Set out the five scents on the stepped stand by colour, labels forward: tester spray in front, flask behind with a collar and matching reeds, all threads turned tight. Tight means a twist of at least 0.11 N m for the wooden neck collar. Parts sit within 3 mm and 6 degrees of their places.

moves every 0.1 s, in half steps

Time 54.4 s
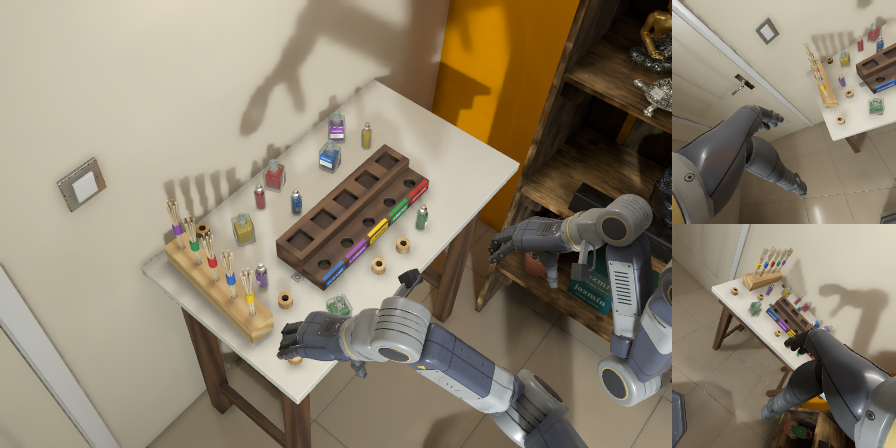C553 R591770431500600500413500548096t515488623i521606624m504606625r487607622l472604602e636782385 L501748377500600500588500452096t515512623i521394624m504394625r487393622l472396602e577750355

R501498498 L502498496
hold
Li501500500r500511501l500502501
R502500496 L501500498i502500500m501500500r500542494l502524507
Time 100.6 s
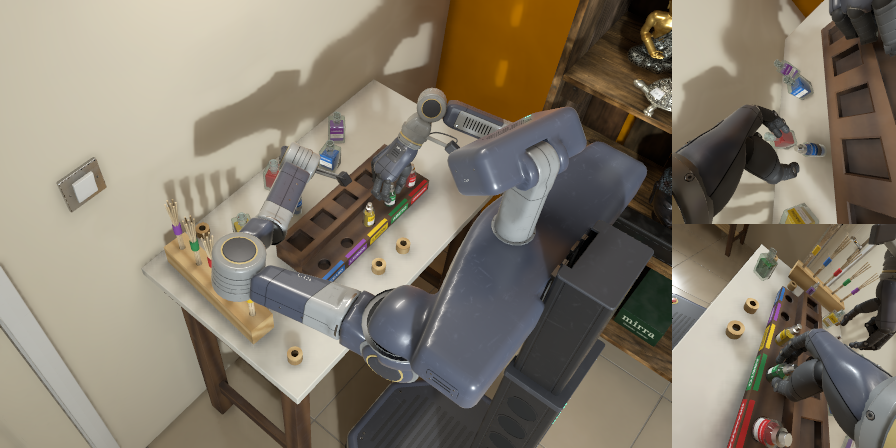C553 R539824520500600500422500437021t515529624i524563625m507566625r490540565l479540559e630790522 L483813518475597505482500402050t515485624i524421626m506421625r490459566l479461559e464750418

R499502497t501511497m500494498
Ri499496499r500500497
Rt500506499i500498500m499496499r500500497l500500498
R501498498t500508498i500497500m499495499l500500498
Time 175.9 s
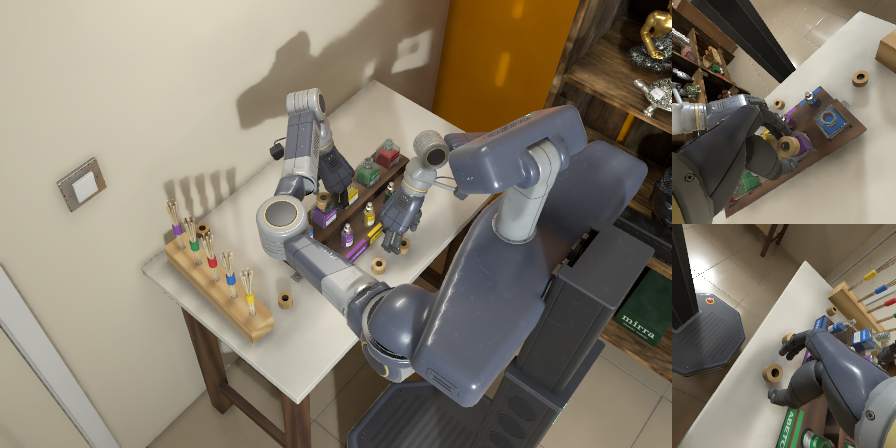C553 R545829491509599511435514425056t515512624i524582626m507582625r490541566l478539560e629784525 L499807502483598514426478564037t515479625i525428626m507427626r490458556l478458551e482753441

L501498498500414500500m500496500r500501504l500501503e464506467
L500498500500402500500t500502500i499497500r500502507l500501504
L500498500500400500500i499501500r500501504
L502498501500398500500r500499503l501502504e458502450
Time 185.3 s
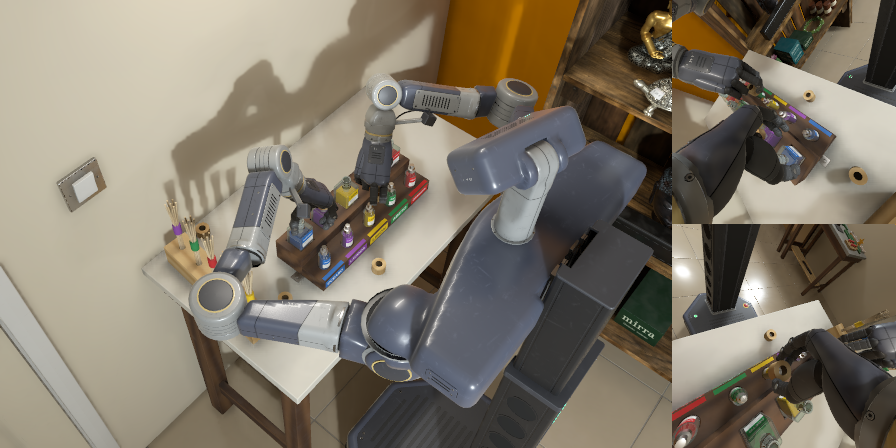C553 R529804509502599514488514402026t515527624i524567625m506568625r490542556l478542551e601767538 L491802477484598490416482448055t515488625i524418626m506418625r490460566l479461559e457753397

R477470595500478500500e462444508 L486504451501418498500e493478405
R487488597501492498500e480444507 L483512454501418498500e497478410
R494498576503498499500e484474502 L478528456502418496500e503484421
R500506546e489494500 L472546458503418499500e508486436
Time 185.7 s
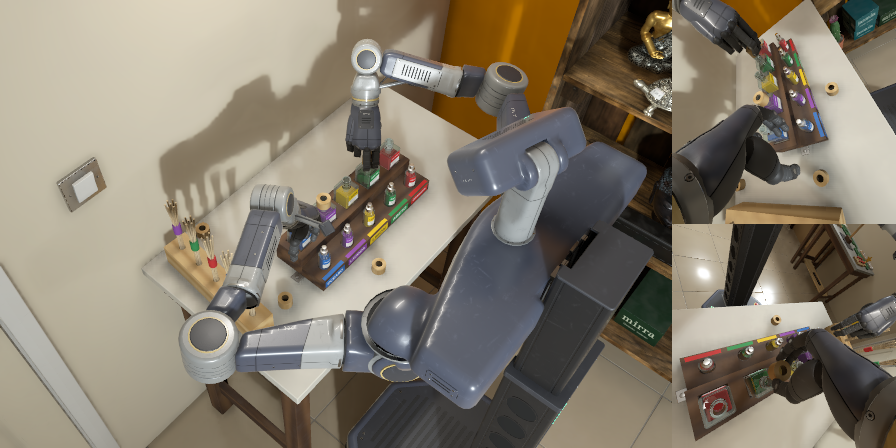C553 R525800529500599513499513401026t515527624i524567625m506568625r490542556l478542551e595759539 L487805466494599484463483409055t515488625i524418626m506418625r490460566l479461559e456748377

R499504522 L470560459503418499500e509490449
L469566461503420499500e507502459
R503500499 L470564463502424501500
L471558466502430501500
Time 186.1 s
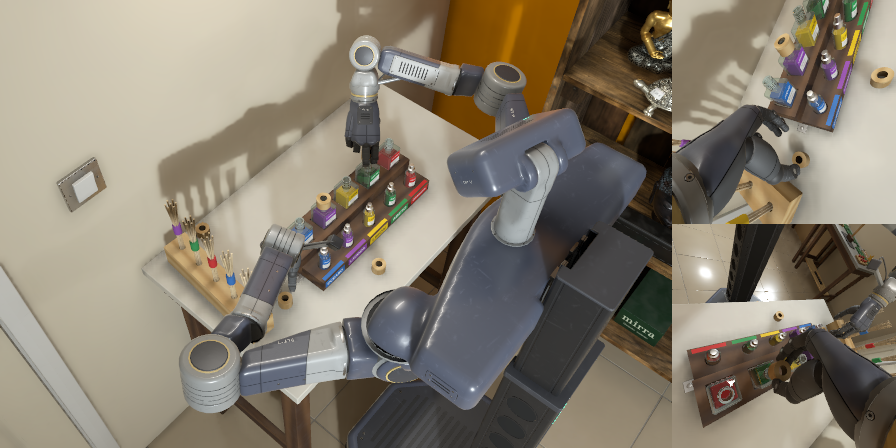C553 R525800532501599514499514401026t515527624i524567625m506568625r490542556l478542551e594759539 L481819458504599485522485404055t515488625i524418626m506418625r490460566l479461559e458748367

L481552474502448501500
L489544485502468501500
L494526493499484502500
hold
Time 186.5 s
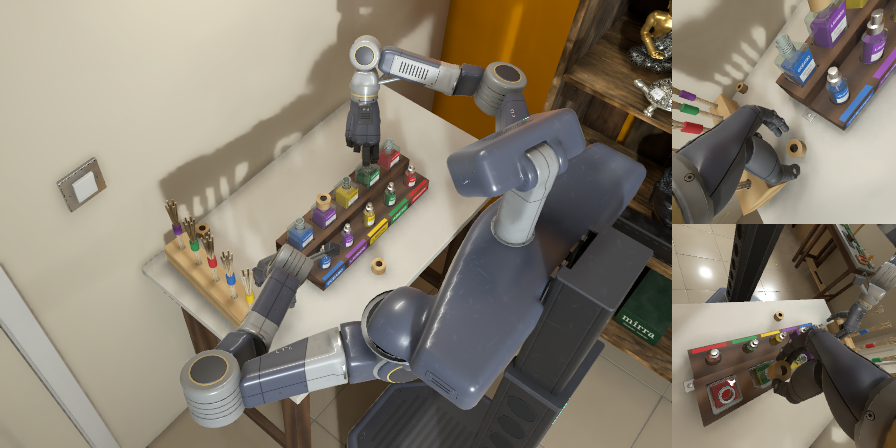C553 R525800532501599514499514401026t515527624i524567625m506568625r490542556l478542551e594758539 L478829454507599488548486413055t515488625i524418626m506418625r490460566l479461559e458756366

hold
hold
hold
hold
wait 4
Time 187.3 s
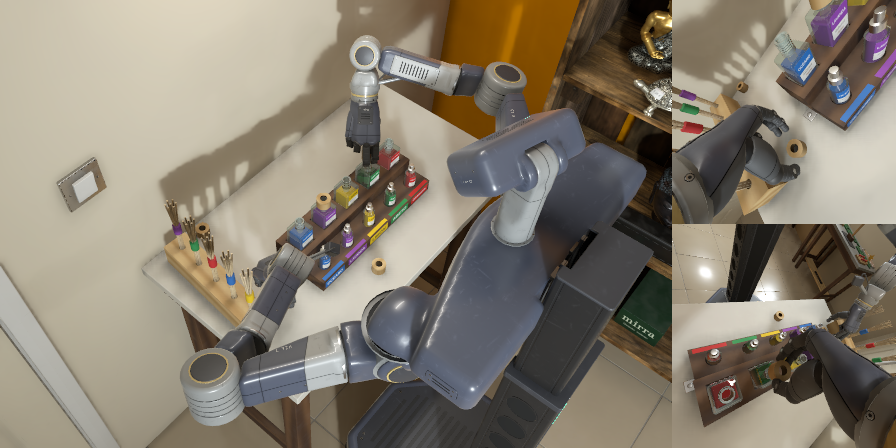C553 R525800532501599514499514401026t515527624i524567625m506568625r490542556l478542551e594758539 L477829454507599487548486414055t515488625i524418626m506418625r490460566l479461559e458756366

R500500500496500500500
R501500503489500500500
R501506503
R500514500
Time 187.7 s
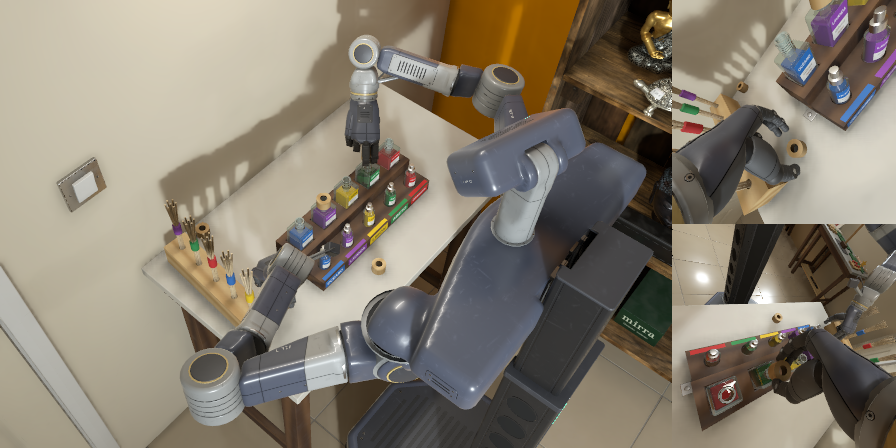C553 R525802532501600509499509400026t515527624i524567625m506568625r490542556l478542551e594760539 L477829454507599487548486414055t515488625i524418626m506418625r490460566l479461559e458756366

R501520498
R502520496
R503516499
R503510499
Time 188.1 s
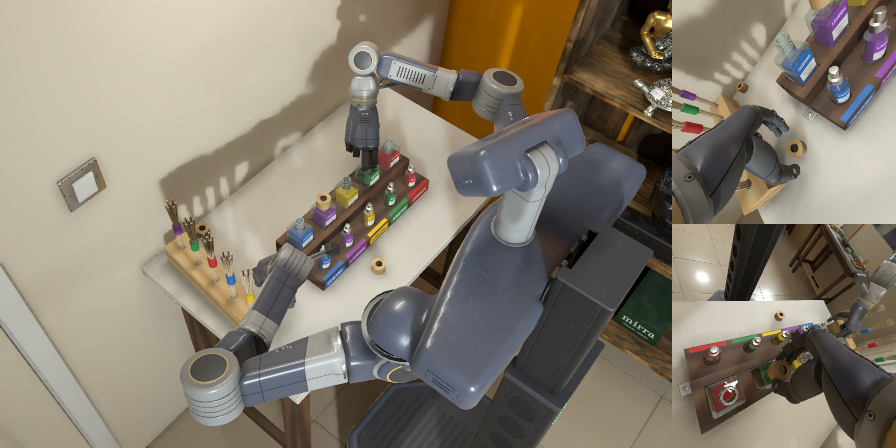C553 R525806532501600509499509400025t515527624i524567625m506567625r490542556l478542551e594762539 L478829454507599487548486414055t515488625i524418626m506418625r490460566l479461559e458756366

R501504498
hold
hold
R501504498500518500500t501518495i498490497m500492497r500501500e508498501
R500504500500540500500i498489497
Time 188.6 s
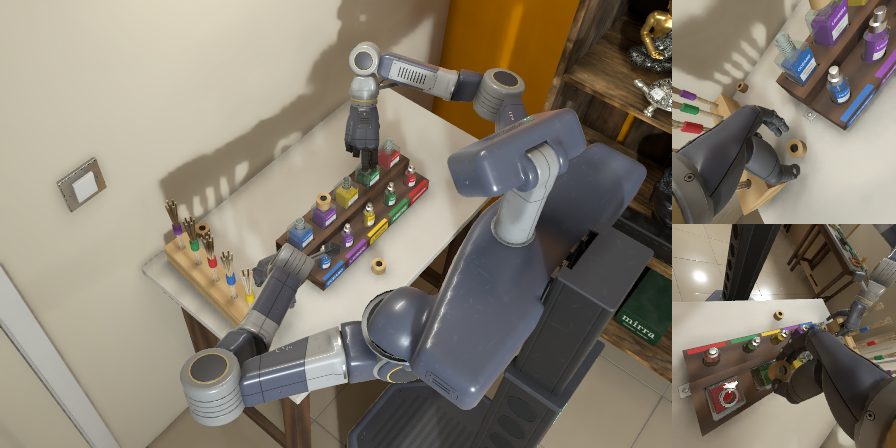C553 R525806532501600509494509401025t515527624i524567625m507567624r490542556l478542551e595762539 L477829454507599487548486414055t515488625i524418626m506418625r490460566l479461559e458756366

R500504500500568500500t501519495
R502504501500592500500r500501500e572518494
R501504503500604500500
R501504503500606500500e580506486
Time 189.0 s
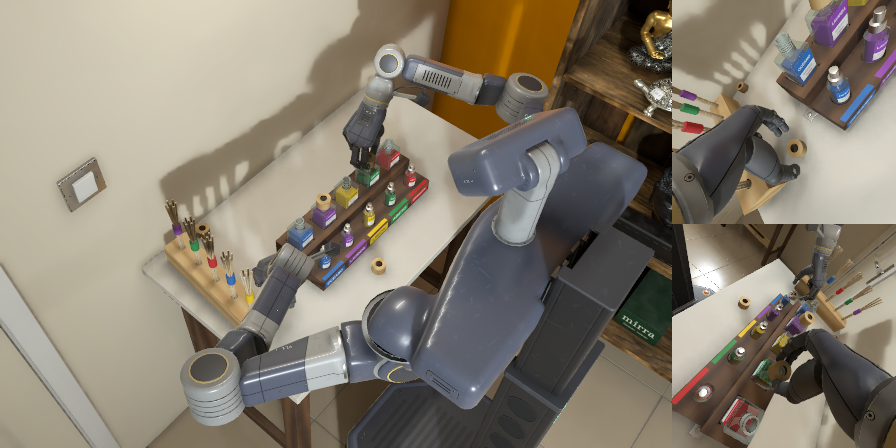C553 R525806532507600507436509424025t514527624i524567625m507567624r490543556l478542551e609765537 L478829454507599487548486414055t515488625i524418626m506418625r490460566l479461559e458755366

R501504503500606500500
R502504501500604500500e560482487
R504504502502600501500
R504504502500596500500
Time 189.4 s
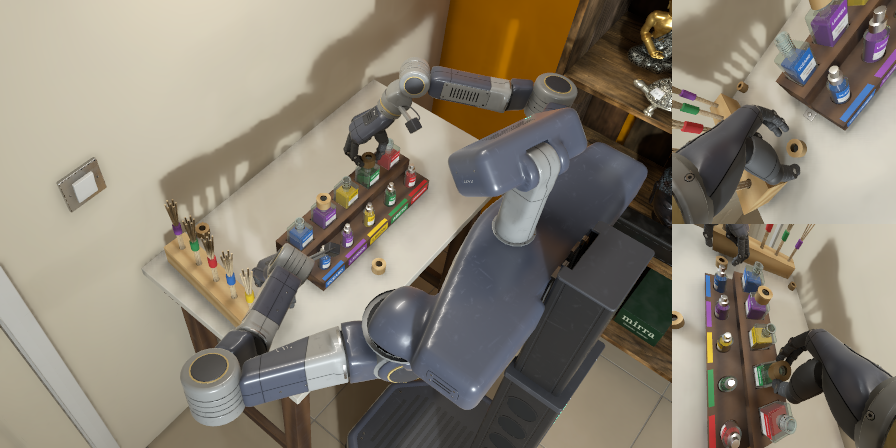C553 R525806532510600500401510491025t514527624i524567625m507567624r490543556l478542551e623762535 L478829454507599487548486414055t515488625i524418626m506418625r490460566l479461559e458755366

R504504502500592500500e509480499
R504504502500592500500
R504504500500594500500
R504504500500596500500
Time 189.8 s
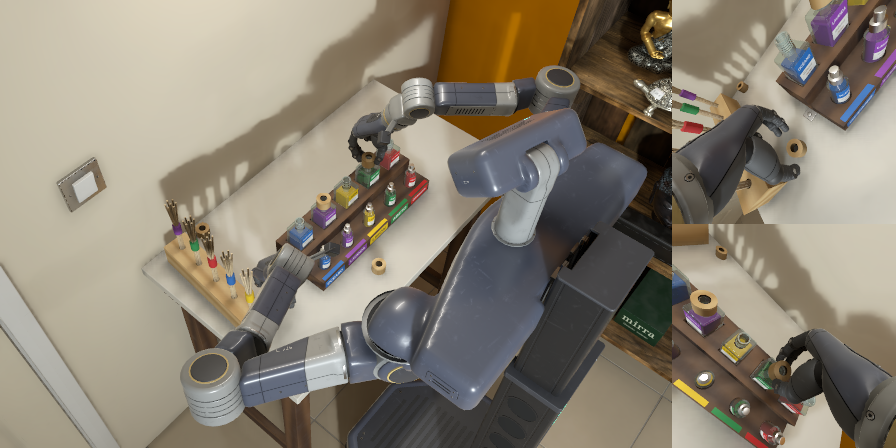C553 R525806532507600493418509557025t514527624i524567625m507567624r490543556l478542551e621757536 L477829454507599487548486414055t515488625i524418626m506418625r490460566l479461559e458756366

R504504500501598498500
R504504500501602498500e414488518
R505504498501606498500
R505504498501608498500e399478507 Le499498502
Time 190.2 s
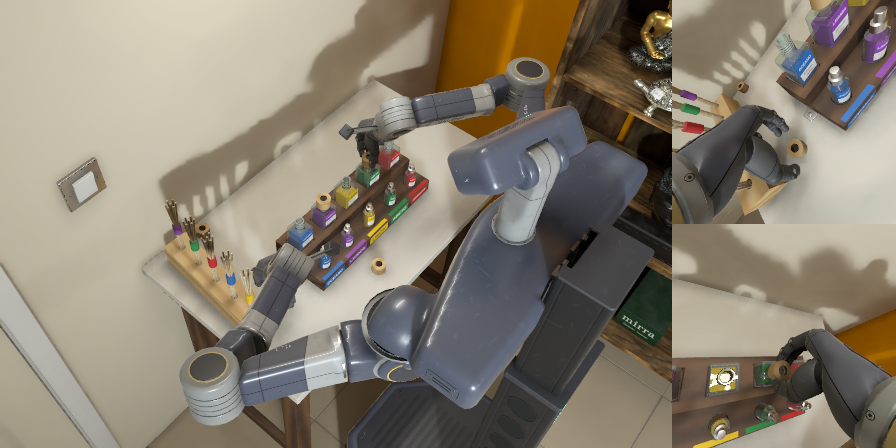C553 R525806532500600490481510598025t514527624i524567625m507567624r490543556l478542551e604755539 L477829454507599487548486414055t515488625i524418626m506418625r490460566l479461559e458755366

R504504495501608498500e400440499
R506504496501608498500t503519495e411414488
R506504496500608500500e416416477
R504504495498608499500e427424471
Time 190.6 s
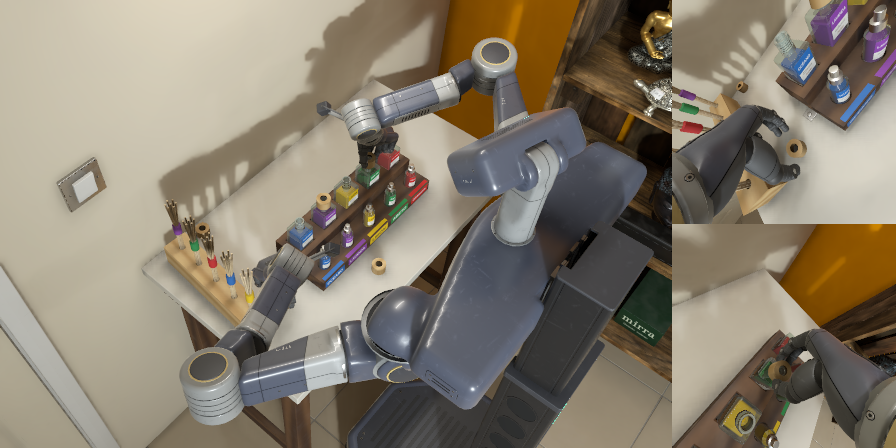C553 R525806532493600493558510581025t515527624i524567625m507567624r490543556l478542551e585739537 L477829454507599487548486413055t515488625i524418626m506418625r490460566l479461559e458755366

R502504494498600499500e438432467
R502502496498576499500e456458475
R502502496500548500500
R502502496500524500500
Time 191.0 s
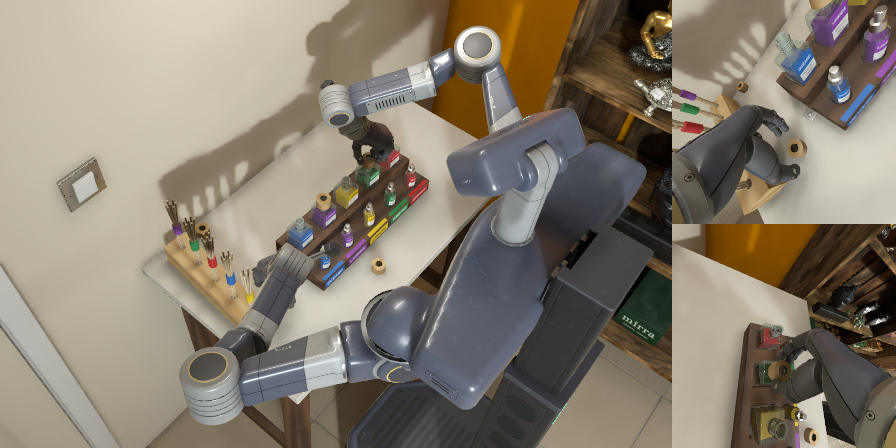C553 R525806532491600498593510536025t515527624i524567625m507567624r490543556l478542551e576730532 L477829454507599487548486413055t515488625i524418626m506418625r490460566l479461559e458755366

hold
hold
R502504496t502513496i498492498m500494498
Rt501504499i499498499m500498499
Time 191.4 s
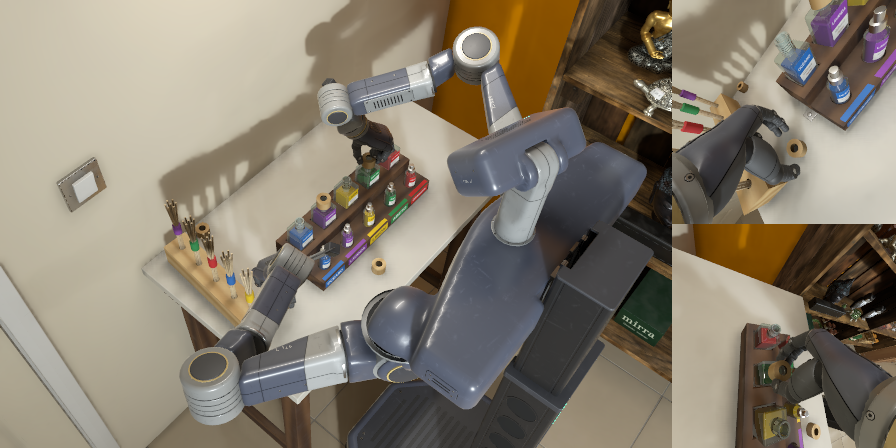C553 R525806532491600498594509533026t515527624i524567625m507567624r490543556l478542551e576730532 L477829454507599487548486414055t515488625i524418626m506418625r490460566l479461559e458755366

Rt500499500i500501500m500501500
R502500496498498499500t500498500i500502500m500503500
R502500496500484500500t500497500i500503500m500504500
R503500499499464502500t500495500i500504500m500505500
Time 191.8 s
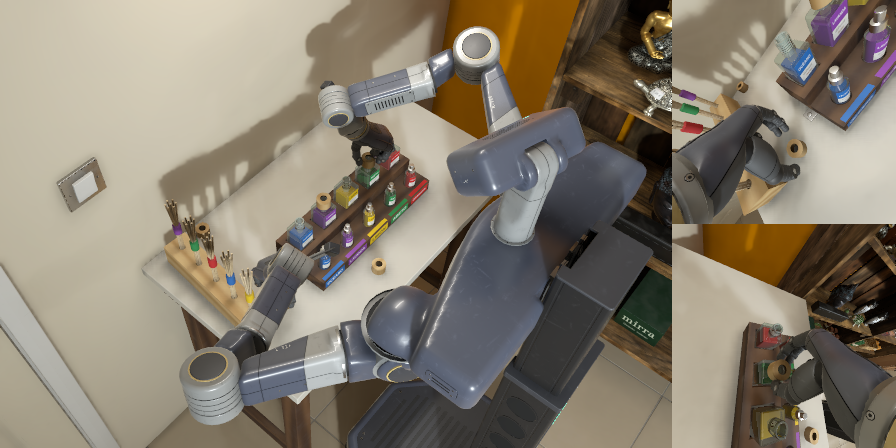C553 R525807532491600497591509541032t515524624i524570625m507571624r490543556l478542551e576730532 L477829454507599487548486414055t515488625i524418626m506418625r490460566l479461559e458755366

R502498501499434502500t500494500i500507500m500505501r500500503l500499501
R502498501499410502500i500505500r500499504l501498505e543514516
R502498501497400501500i499503500r500496505l500498504e561538526
R502500501497398503500r500498506e573538523
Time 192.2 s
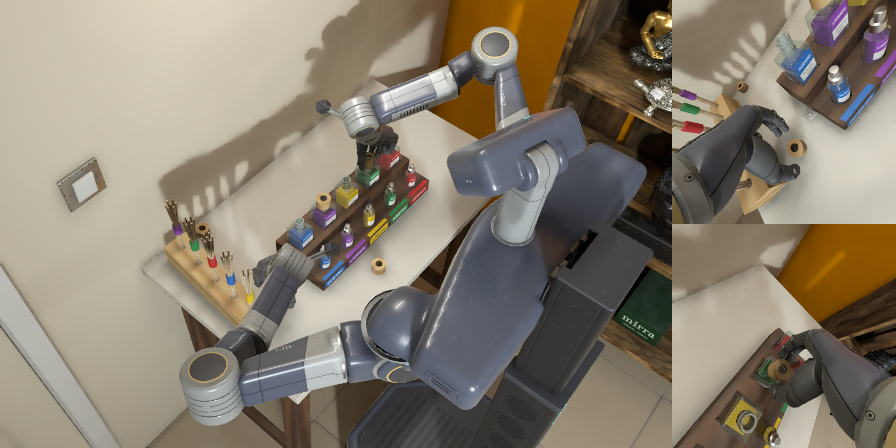C553 R525806532494599490544512589042t515519624i524576625m507575625r490540561l478539555e586733535 L477829454507599487548486414055t515488625i524418626m506418625r490460566l479461559e458755366

R500500500497396501500r500500504l500500505e582532518
R498500499497396501500r500501503l501500504
R498498499497396501500m499501500r500500502l501500504e586548506
R501498498498396499500
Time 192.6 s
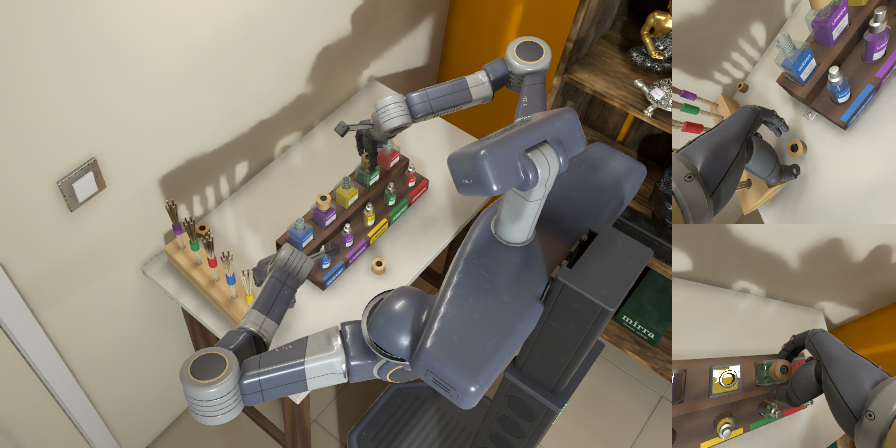C553 R525806531504599486466514593042t515518624i523576625m506575625r490541565l479539559e604741538 L477829454507599487548486414055t515488625i524418626m506418625r490460566l479461559e458755366

R501500498498398499500m500501500r500499501
R501500498498400499500
R501500498499404497500e545522491
R499500497499408497500
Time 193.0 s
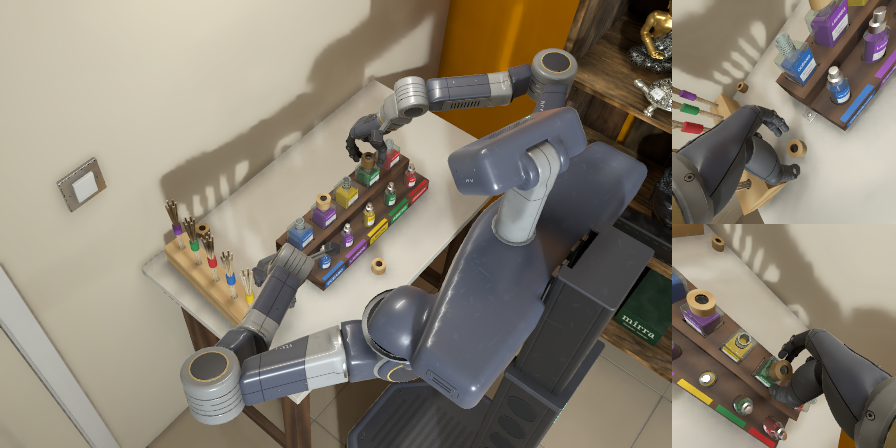C553 R525806532514599492412516545043t515518624i523576625m507576625r490540566l479539560e619747536 L478829454507599487548486414055t515488625i524418626m506418625r490460566l479461559e458755366

R499500497501408498500
R502500496501408498500
R502498496501404498500e482532506
R502500496501398498500
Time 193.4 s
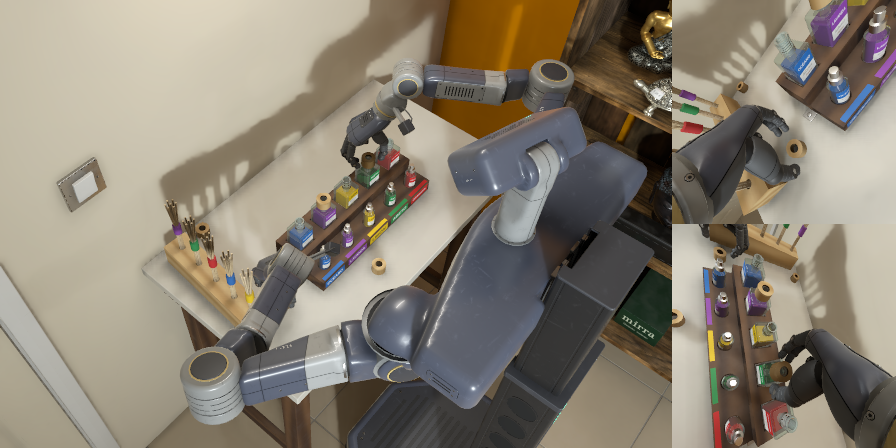C553 R525806532517599502403517485043t515518624i523576625m507576625r490540566l479539560e619754536 L478829454507599487548486414055t515488625i524418626m506418625r490460566l479461559e458755366

R502500496501394498500e450524511
R502500494503394499500
R502498494503394499500e435508509
R503498497503394497500e431490508
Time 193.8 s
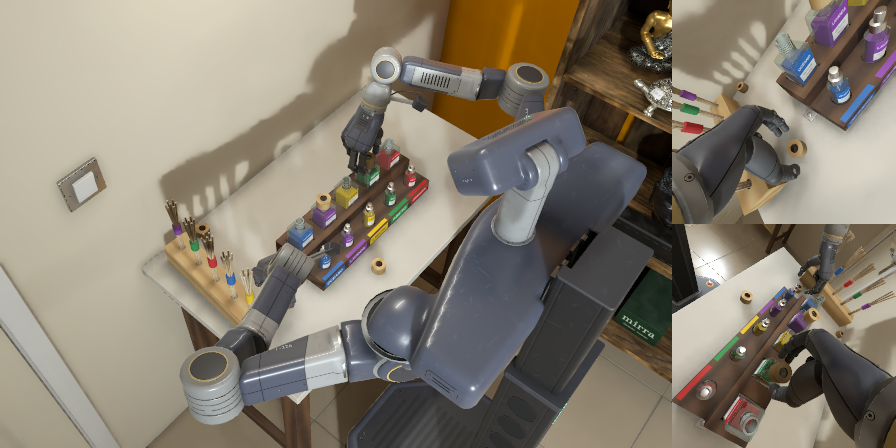C553 R525806532509598516452519414043t515518624i523576625m507576625r490540566l479539560e607759539 L477829454507599487548486414055t515488625i524418626m506418625r490460566l479461559e458755366

R505500498504394500500e435478505
R505500498504396500500
R503498499504398500500e442484499
R503500499504398502500e447466497
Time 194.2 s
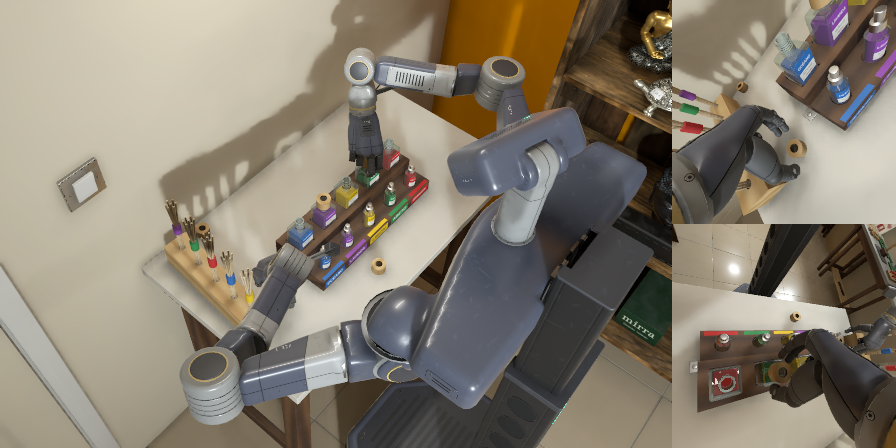C553 R525807532493598521528522407043t515518624i523576625m507576625r490540566l479539560e593755539 L478829454507599487548486414055t515488625i524418626m506418625r490460566l479461559e458755366

R503498499502416501500e463452495
R503498499500442500500e472458495
R504500500500466500500
hold
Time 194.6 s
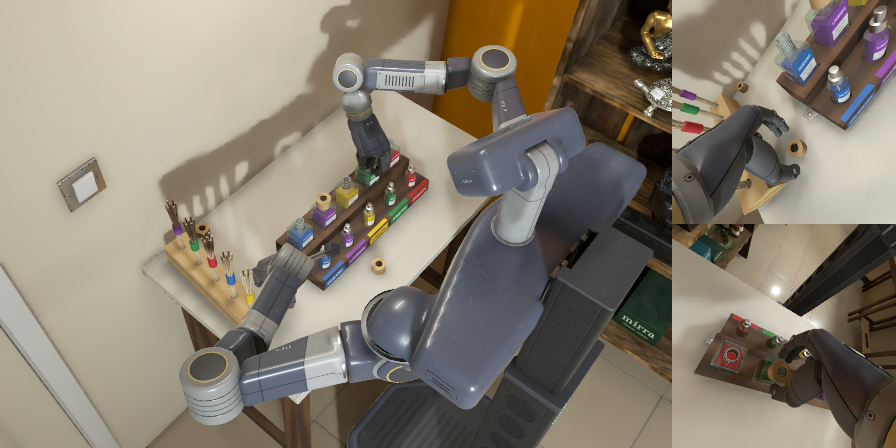C553 R525807532486598517562522424043t515518624i523576625m507576625r490540566l479539560e588747538 L477829454507599487548486414055t515488625i524418626m506418625r490460566l479461559e458755366

R500498500
hold
Rm500499500
Rt500504500i500496500m500495500
hold
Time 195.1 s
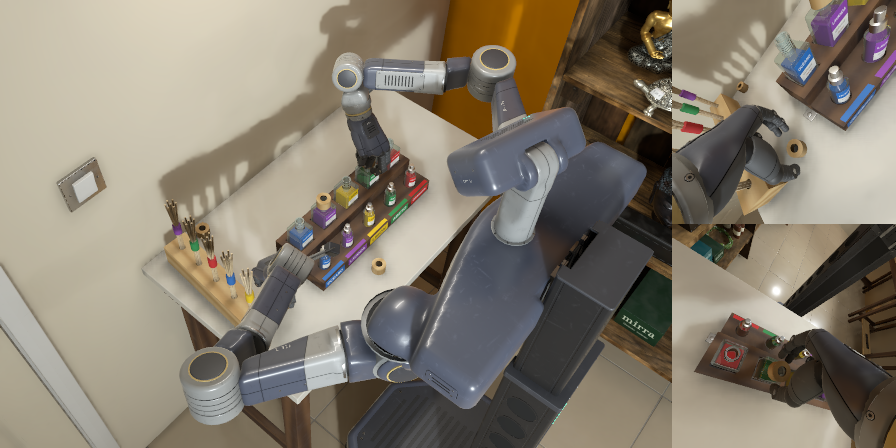C553 R525806532486598517562522424041t515519624i523575625m507574625r490540566l479539560e587747538 L477829454507599487548486414055t515488625i524418626m506418625r490460566l479461559e458755366

Rt500504500i500496500m500495500
Rt500503500i500496500m500495500
Rt500503500i500496500m500495500
Rt500503500i500496500m500495500
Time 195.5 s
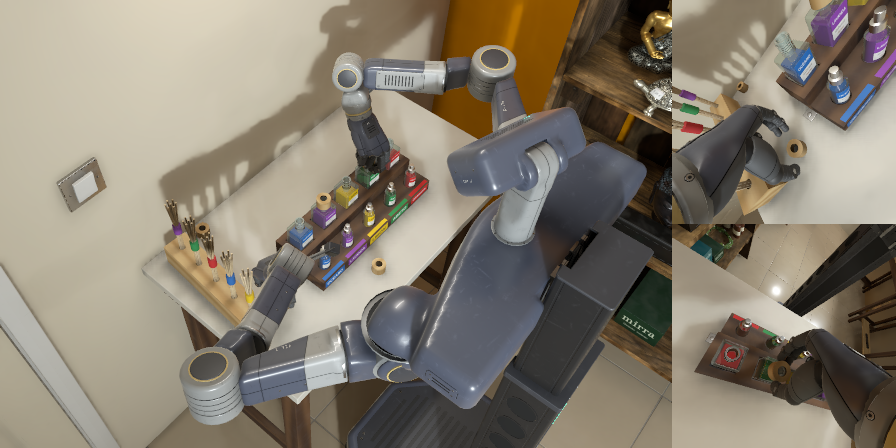C553 R525806532486598517561522424031t515523624i523570625m507568625r490540566l479539560e587747538 L477829454507599487548486414055t515488625i524418626m506418625r490460566l479461559e458755366

Rt500499500i500496500m499500500
Rt500501500i501500500m500499500
R503500499t500510498i500497499m500495498r500500499l500500498
Rt501518496i499494498m500492497r500500497
R501500498502510501500t501515496l501500497
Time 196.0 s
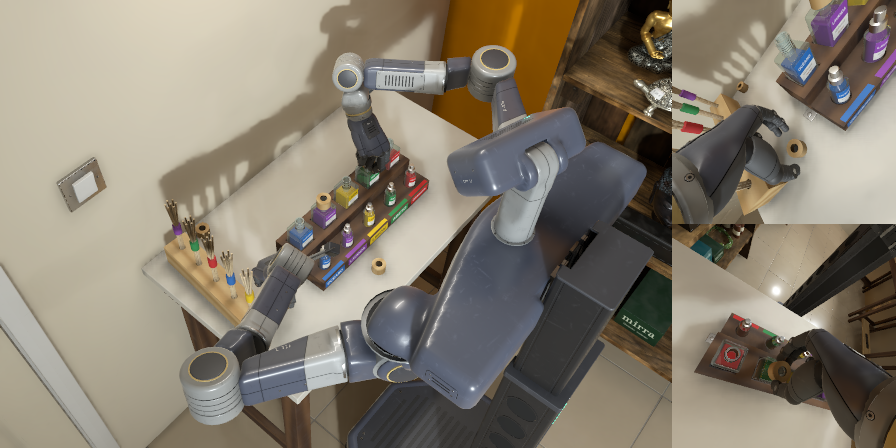C553 R525807532486598517561522424028t515525624i524568625m506567625r490540564l479539558e588747538 L477829454507599487548486414055t515488625i524418626m506418625r490460566l479461559e458755366

R501500498502528501500t501515497i499493499m499492498r500500497e506496501
R499500497500554500500r500500497l501501497
R498500499500584500500t502515496m500492497e533504503
R498502499499600502500t502516496r500500497l500500498
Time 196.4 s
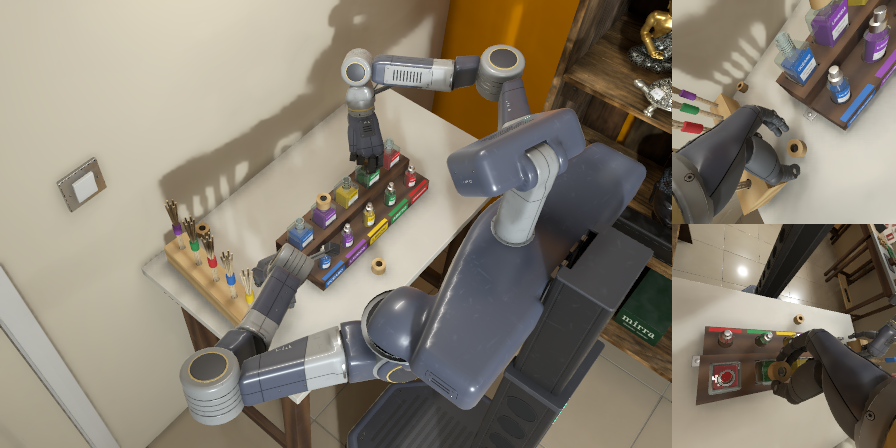C553 R525807532496597522516522404027t515525624i524567625m506566625r490540561l479540555e592747539 L477829454507599487548486414055t515488625i524418626m506418625r490460566l479461559e458755366

R498502499499604502500t502518495i499493498m500491497r500501497l500500498e556500502
R499502502500608500500t502520494i499492497m500490496l500500498
R499502502502608501500t502521494i499491497r500501498l500501498e558490497
R501502503502606501500r500501498l500501498
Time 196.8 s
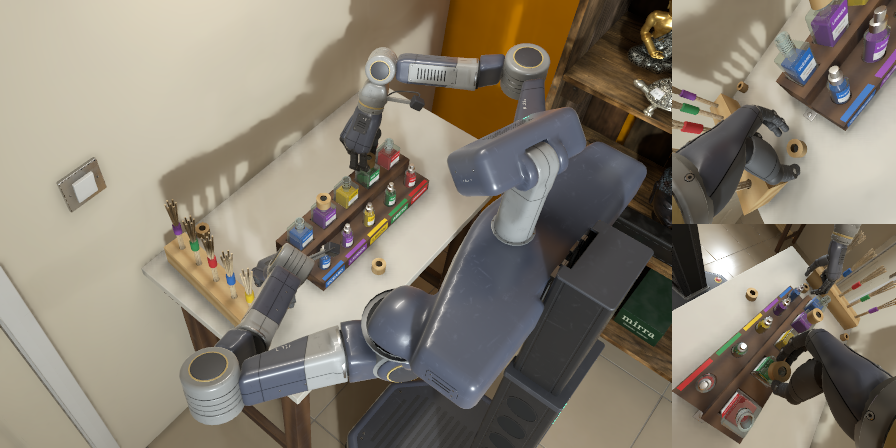C553 R524807532513597518441522422027t515525624i524567625m507566625r490541558l479540553e605746539 L477829454507599487548486414055t515488625i524418626m506418625r490460566l479461559e458755366

R501502503500608500500t503521494e550466489
R504502502500604500500
R504502502501598498500i498492498r499501499l500501499e534482491
R504502502501594498500e521504496
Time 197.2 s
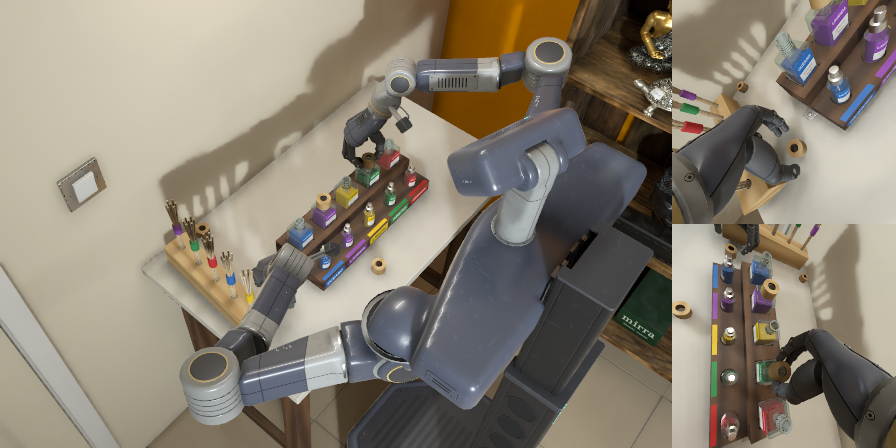C553 R525807532522598503403522486027t515525624i524567625m507567625r490542556l478542551e614740536 L477829454507599487548486414055t515488625i524418626m506418625r490460566l479461559e458755366

R504502500501594498500e512506498
R506502501501594498500e502504501
R507502499501596498500e488504503
R505502498501598498500e477508508
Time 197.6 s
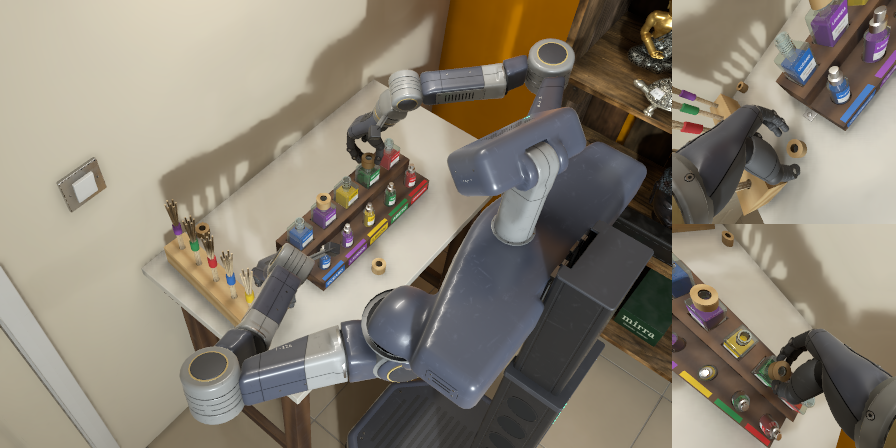C553 R525807532518598487419522554027t515525624i524567625m507567625r490542556l478542551e616741536 L477829454507599487548486414055t515488625i524418626m506418625r490460566l479461559e458755366

R505502498501600498500
R507502499501604498500
R505502498501606498500e434486507
R506502496499608497500
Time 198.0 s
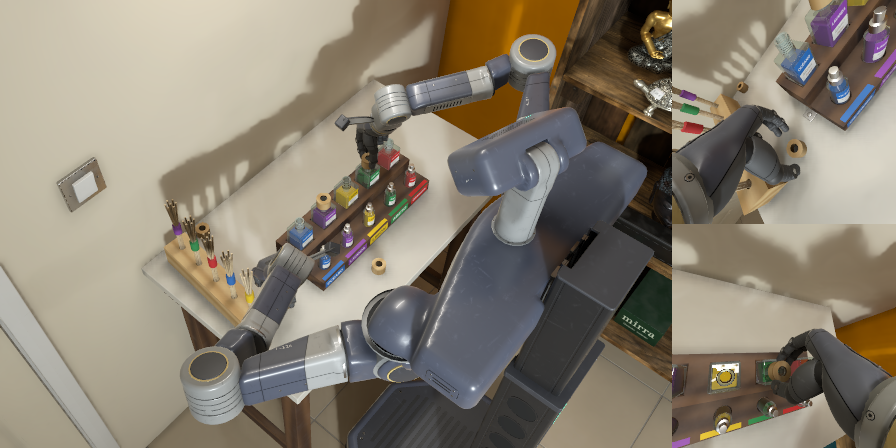C553 R525807532503597478482522596027t515525624i524567625m507567625r490542556l478542551e606739538 L478829454507599487548486414055t515488625i524418626m506418625r490460566l479461559e458755366

R506502496499606497500e428492502
R506502496499600497500e432488497
R504500495499578497500
R504500495499550497500
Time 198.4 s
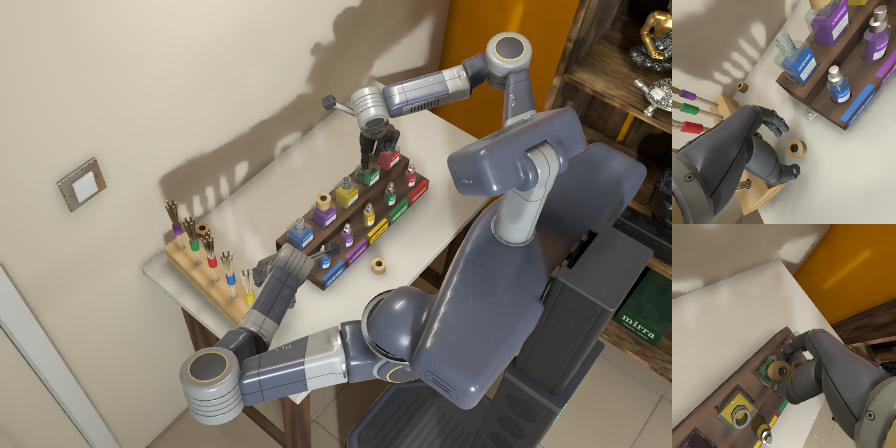C553 R525807532489597480546523586027t515525624i524567625m507567625r490542556l478542551e594738538 L477829454507599487548486414055t515488625i524418626m506418625r490460566l479461559e458755366

R503500497500524500500
R502500496500508500500e492496499
hold
R501500498
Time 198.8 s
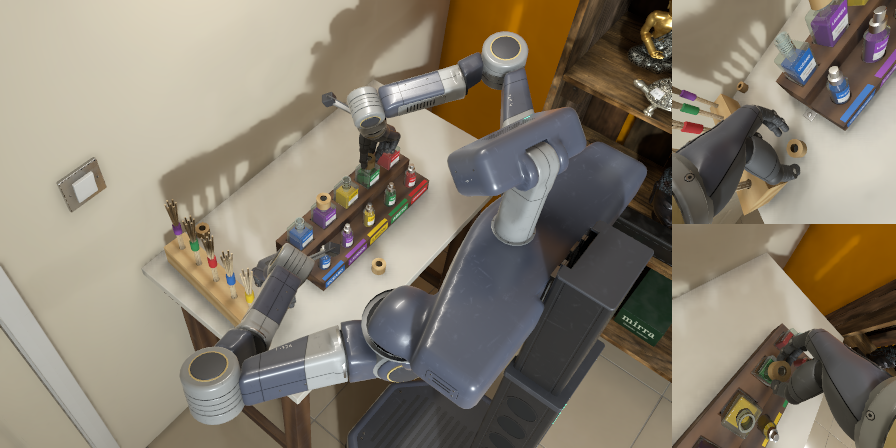C553 R525807532488598481552522583027t516525624i524567625m507567625r490542556l478542551e592737537 L478829454507599487548486414055t515488625i524418626m506418625r490460566l479461559e458755366

Rt503516496i499493498m499492497r500501500
R501502498t501505499i500498499m500497499
Rt500499500i500501500m500501500r500499500
R501500498t500498500i500502500m500503500r500499500
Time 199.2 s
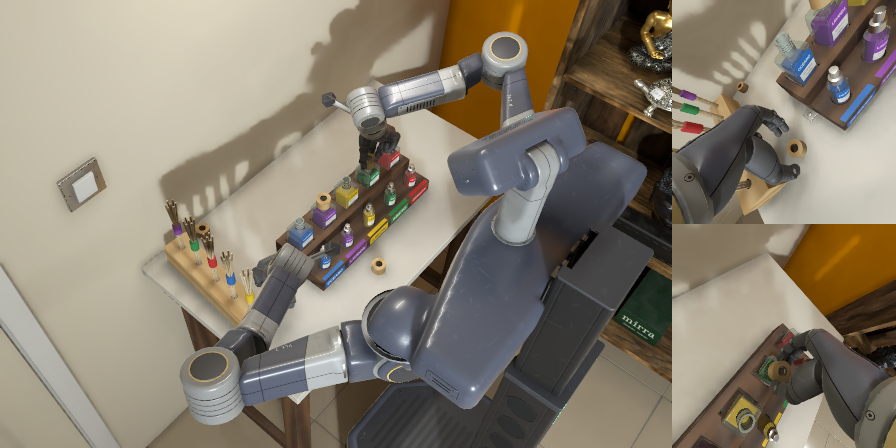C553 R525807532488597481551522583030t516524624i524568625m507568625r490542556l478542551e592738537 L478829454507599487548486414055t515488625i524418626m506418625r490460566l479461559e458755366

R501498498500496500500t500497500i500503500m500504500
R501498498500482500500t500496500i500504500m500504500
R500498500500464500500t500495500i500506500m500506500r500499502l500498504
R500498500499434502500r500499506l500499503
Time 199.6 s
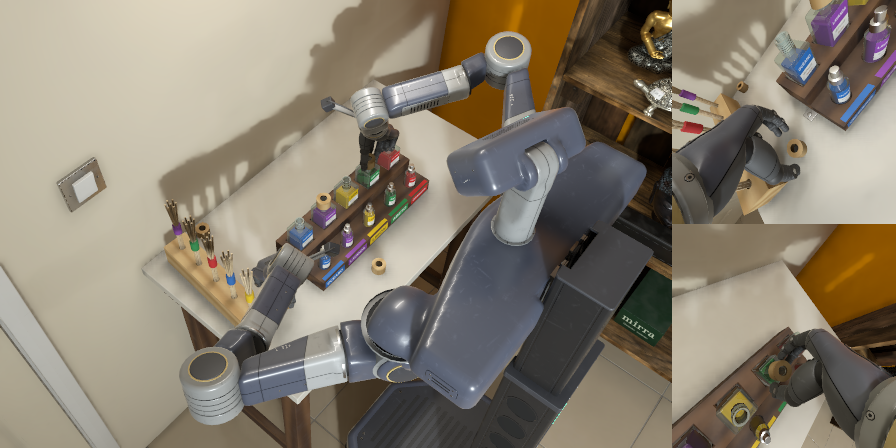C553 R525807532492597479533523592040t516519624i524574625m506574625r490541557l478541553e593738537 L477829454507599487548486414055t515488625i524418626m506418625r490460566l479461559e458755366

R500498500499408502500t499498500l501498506e555518504
R498498499500398500500l501500503
R498498499500396500500r500500502l500500503
R499498497500394500500r500500502l500500502
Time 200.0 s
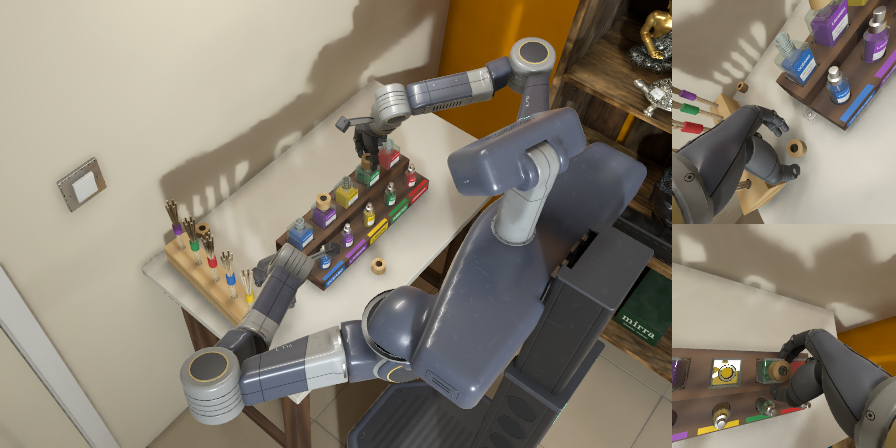C553 R525807532510597479459523588043t515518624i524576625m506575625r490541562l478540557e606741538 L478829454507599487548486414055t515488625i524418626m506418625r490460566l479461559e458755366

R498500495500394500500r500500502e550522495
R498500495502396501500r500500502
R500500496502398501500r500500502l501500501e532530496
R502498496500398500500
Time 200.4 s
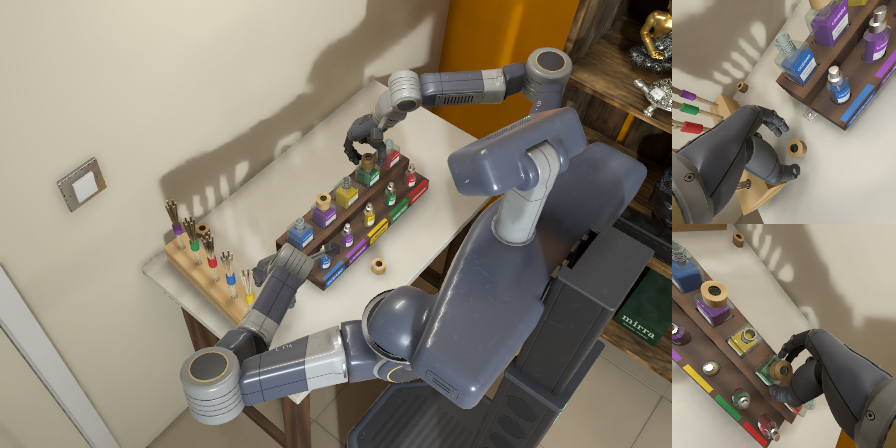C553 R525807532522597493408523532043t515518624i524576625m506575625r490541565l479540559e616747537 L478829454507599487548486414055t515488625i524418626m506418625r490460566l479461559e458755366

R502498496500398500500
R502500496500396500500r500500501l500499501e485542504
R502500494500394500500e473532506
R502498494500392500500
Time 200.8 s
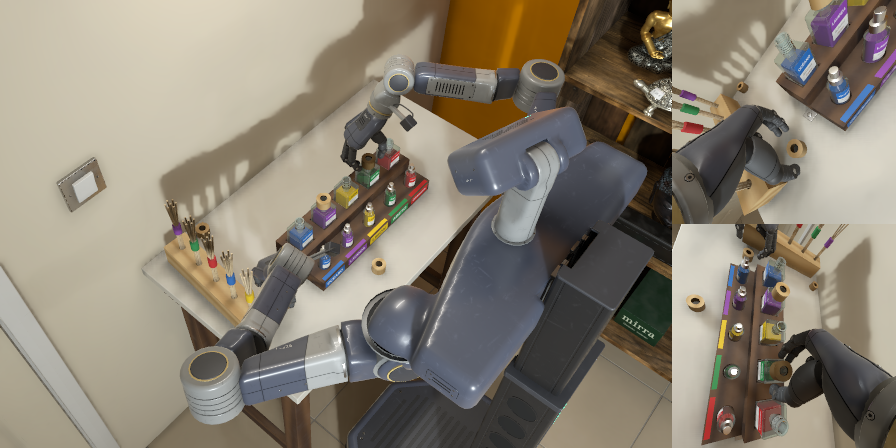C553 R525807532521597510413523457043t515518624i524576625m506575625r490540566l479539560e614755538 L478829454507599487548486414055t515488625i524418626m506418625r490460566l479461559e458755366

R502498494502392501500e451520507
R502500494500392500500e445508507
R503500497500392500500e439490506
R504498500500394500500e438486504
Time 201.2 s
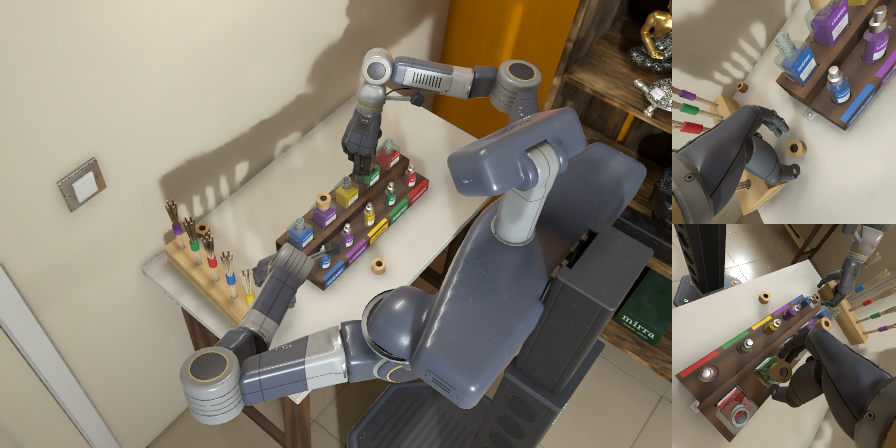C553 R525807532506597521473522406043t515518624i524576625m506575625r490540566l479539560e602757539 L478829454507599487548486414055t515488625i524418626m506418625r490460566l479461559e458755366

R504498500502394501500e436486501
R505500498502394501500
R504498500500398500500e450470496 Le499498502
R503498499500420500500e459448495
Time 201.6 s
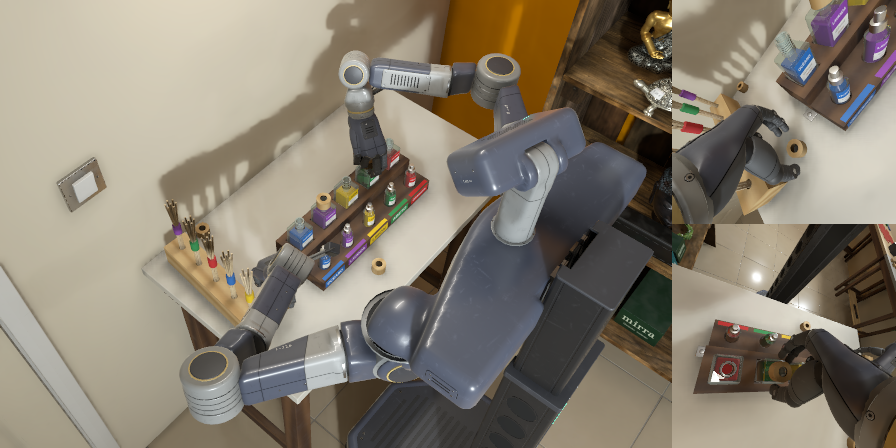C553 R525807532489597520546523414043t515518624i524576625m506575625r490540566l479539560e591753539 L477829454507599487548486414055t515488625i524418626m506418625r490460566l479461559e458755366

R503498499500446500500
R503498499500470500500
hold
hold
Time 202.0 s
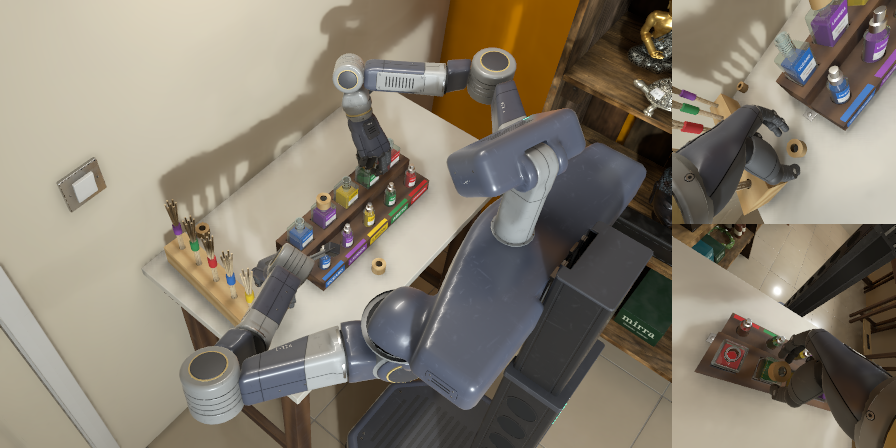C553 R525807532486597517562523425043t515518624i524576625m506575625r490540566l479539560e588749538 L477829454507599487548486414055t515488625i524418626m506418625r490460566l479461559e458755366

hold
R501500498
Rt500505500i500496500m500496500
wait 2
Rt500504500i500496500m500496500
